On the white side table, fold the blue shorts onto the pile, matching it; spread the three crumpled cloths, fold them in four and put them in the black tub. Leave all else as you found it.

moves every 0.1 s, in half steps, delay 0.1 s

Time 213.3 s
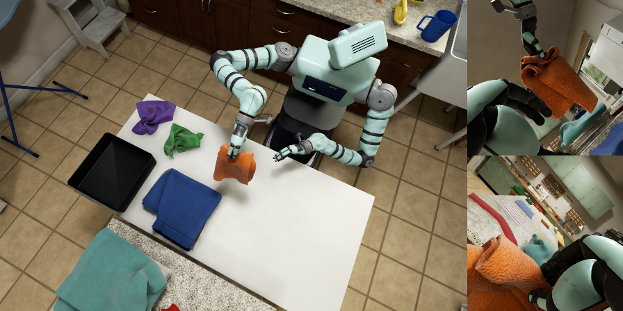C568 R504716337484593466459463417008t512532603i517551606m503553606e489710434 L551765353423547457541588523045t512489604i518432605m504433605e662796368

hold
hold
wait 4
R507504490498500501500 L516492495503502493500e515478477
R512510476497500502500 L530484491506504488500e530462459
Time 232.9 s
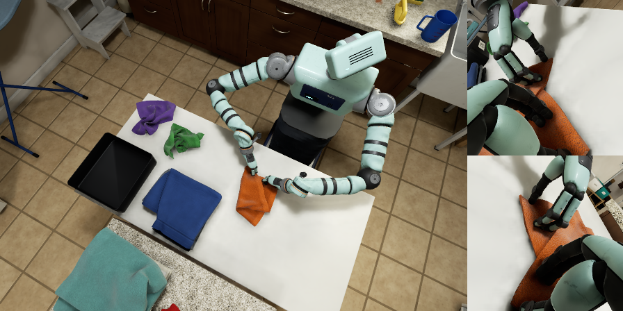C568 R525799353501600495533495406030t512518605i518561605m503561605e481763441 L549799334496600501590504456038t512486604i518435605m504435605e642758331

Li500500501
Lt500501501
Rt501503500i500498500m500498500 L501504502t500498501i500502501m500503500
R502504499t501505500i500496500m500496500 Lt500496500i500505500m500505500
R502504496 L498504501t501495500i500506500
R502504496t500505500i500496500m500496500 L498504501t501494500i500507500m500505500
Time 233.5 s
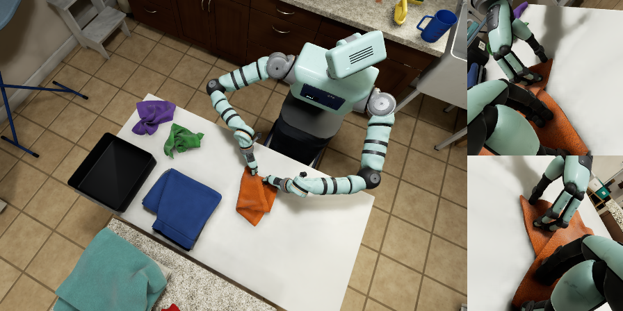C568 R525800353501600495533495406027t512519605i518559605m503559605e481763440 L549799334496600501590504456035t512485605i517438606m504437605e642758331

R502504496t500505500i500496500m500496500 L498504501i500507500m500505500
R502504496t500505500i500496500m500496500 L498504501t500495500i500508499m500505500
R502504496t500505500i500496500m500496500 L498506501t500494499i500508499m500505500
R502504496t501505500i500496501m500496501 L498506501t500493499i500508499m500505500
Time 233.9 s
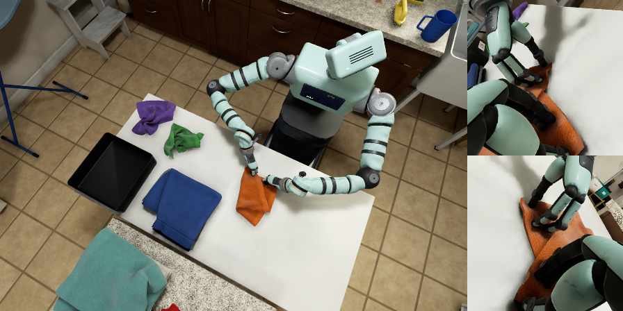C568 R526800352501600495533495406018t512524605i518554605m503555605e481763440 L548799334497600501590504456026t512482605i518445606m504442605e641758331

Rt501506500i500496500m500496501 L497504502m500505500
R503504498t501506500i500495500m500496501 L497504502i500506500m500504500
R502504496t500506500i500493500m500495500 L498504501t500496500i500506500m500504500
R502504496t500507500m500495500 L498504501t500496500i500506499m500504500
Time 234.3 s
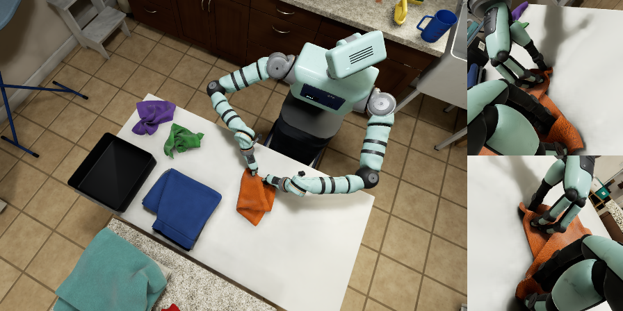C568 R526799351501600495533495406011t513527605i518550606m503551605e481763439 L547799335497600501590504456017t513478604i518450606m504446605e640758331

R503504498t500507500i500494500m500495500 L498504501t500496500i500507499m500504500
Rt500508499i500493499m500495500 Lt500495500i500507499m500504500
Rt500505499i500493498m500495500 Lt500495500m500504501
Rt500504499i500492498m500494500 Lt500494500i500506499
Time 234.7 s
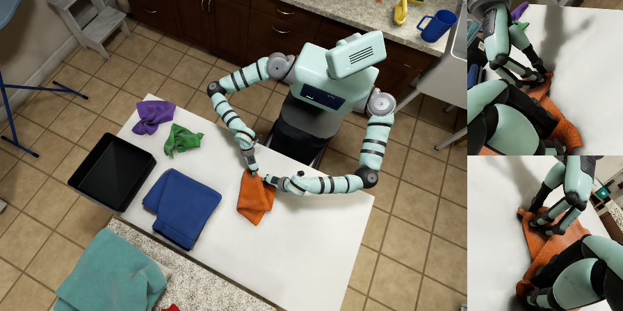C568 R526799351501600495533495406003t512530606i518545606m504546606e481763438 L546799335497600501590504456010t513475605i518455606m504450605e640758331

Ri499497499m500496499 Lt500493499i500506498m500504500
Rt502521493i498488495m500495497 Lt500497499
Rt504535483i497479490m501491494 Lt501482494i498511496m500506498
Rt507544473i496472484m501487492 Lt503468486i497519490m500510495
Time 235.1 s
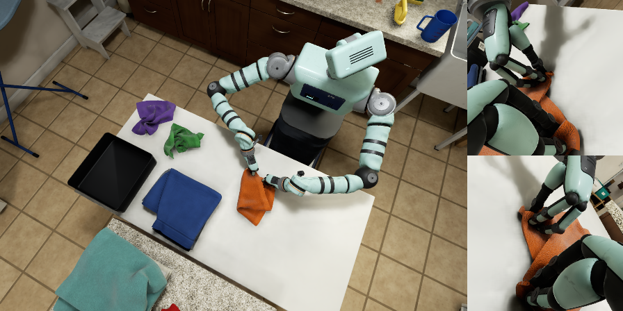C568 R526799351502600495533494406001t512531606i518544606m503545605e481763438 L546799335497600501590504456006t513474605i518458605m504453605e639758331

Lt506459477i497526485m501513493
Ri497473484 Li498525484
Li497526484
hold
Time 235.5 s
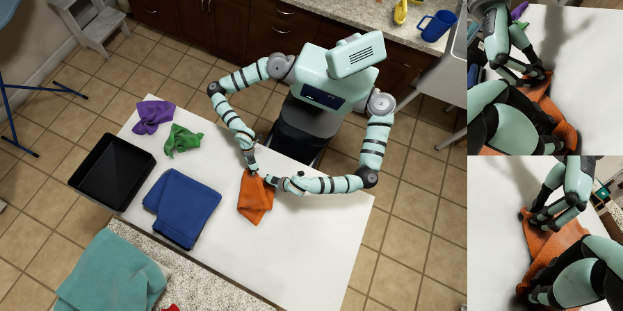C568 R526799351502600495533495406000t512532605i518542606m504545605e481763438 L546799335497600501590504456001t513471604i518458605m507457604e639758331

L501504502t505462477e497516507
Lm497510495e491550521
Lt505461477e484576536
Le475582548
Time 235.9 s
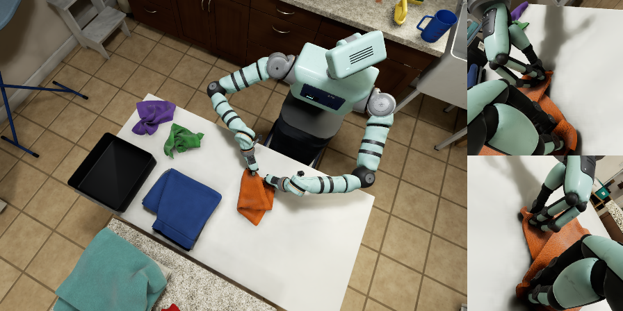C568 R526799351502600495533495406000t512532605i518542606m503545605e481763438 L546799335496600501590504456001t513471604i518458605m507457604e638767335

Le467580556
Le460572564
Le453562568
Le447550573
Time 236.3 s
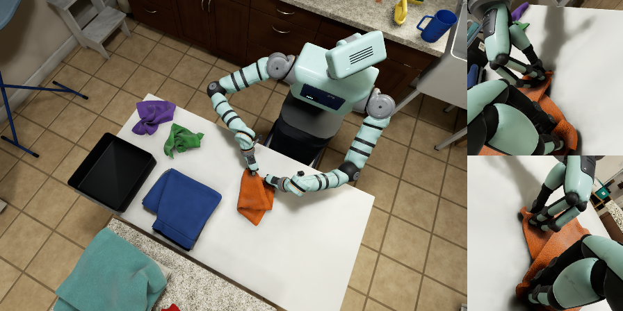C568 R526799351502600495533495406000t512532605i518542606m503545605e481763438 L546799335496600502590504456001t513471604i518458605m507457604e630782348

Le439540576
Le434526580
R500502500 Le438512572
R498494501500498500500 L504494502
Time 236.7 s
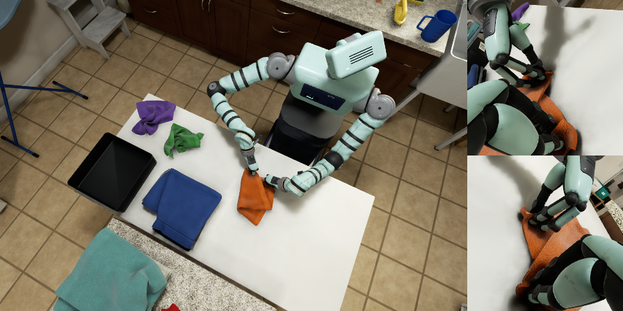C568 R526799351502600495533495406000t512532605i518542605m503546606e481763438 L546799335496600502590504456001t513471604i518458605m507457604e617788364

R497480502 L504480502e497494492
R497468500500496500500 L506468498e512488469
R498460501499494498500 L508460497e517482463
R500456503499494498500 L510456497e518478460
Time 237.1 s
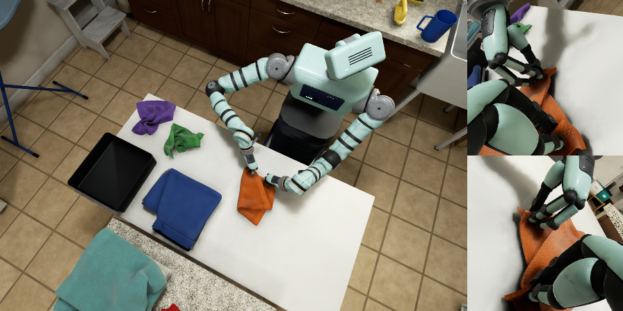C568 R525794351502600495536494407000t513534605i518542605m503543604e480760438 L546794334497600501590503457001t513471604i518458605m507457604e618786360

R497454502498494501500 L513454498e520474459
R496454501498494501500 L514452495e520472456
R497450500499494498500 L514448492e522466455
R499448498498492497500 L520448490502502503500e528462450
